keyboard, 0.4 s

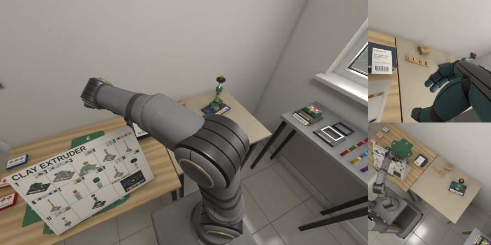R -185 424 394, -2 100 -7, 38 7 92, 40, tips 13 14 104, 18 66 105, 3 66 105. Base. Camera 749, 0 74 67, 100 0 0

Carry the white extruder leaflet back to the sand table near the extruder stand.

> a65 f8 s25 k2 q17
